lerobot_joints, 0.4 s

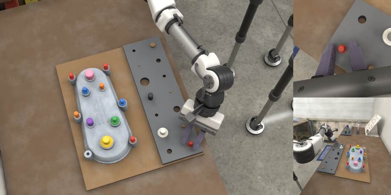R joints 19 88 -88 120 61 -76 -117, 652 356 42, 41 36 -84, 66 -75 0, 25. Torso joints 564. Base. Camera 885 650 1134, -14 -39 -91, -93 36 -1
{"j1.pos": 19.0, "j2.pos": 88.4, "j3.pos": -88.3, "j4.pos": 119.6, "j5.pos": 60.5, "j6.pos": -75.9, "j7.pos": -117.4, "grip.pos": 22, "t1.pos": 564.3, "forward.pos": 0.0, "left.pos": 0.0, "turn_left.pos": 0.0}

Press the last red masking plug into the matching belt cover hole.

{"j1.pos": 19.0, "j2.pos": 88.4, "j3.pos": -88.3, "j4.pos": 119.6, "j5.pos": 60.5, "j6.pos": -75.9, "j7.pos": -117.4, "grip.pos": 0, "t1.pos": 564.3, "forward.pos": 0.1, "left.pos": 0.0, "turn_left.pos": 0.0}
